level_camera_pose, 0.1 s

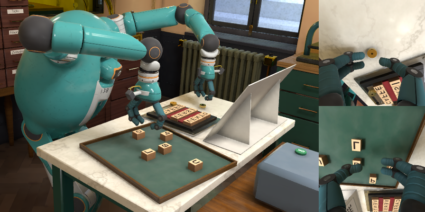R -15 439 1010, 0 100 0, -78 0 63, 38, tips 0 -28 129, 12 26 131, -12 26 131. L 214 481 1436, -1 100 0, 39 1 -92, 29, tips 0 24 130, 12 -22 130, -12 -23 130. Base. Camera 523, 2 34 94, 100 -6 0
R496610503500600500422500563038t500500500i500500500m500500500 L554620609499600500539501408029t500500500i500500500m500500500 B500500500

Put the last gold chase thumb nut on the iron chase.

R496610502 L553622609499600501539501408030
